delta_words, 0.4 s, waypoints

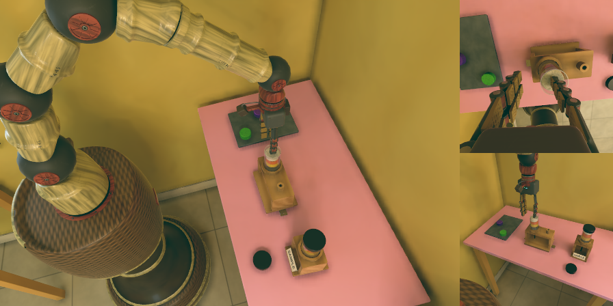R 51 832 554, -1 100 -1, 18 -1 -98, 52. Base. Camera 1035, -8 85 53, 100 9 0

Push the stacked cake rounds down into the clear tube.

R left 1 down 11 tipaway 0 close 1 B500500500
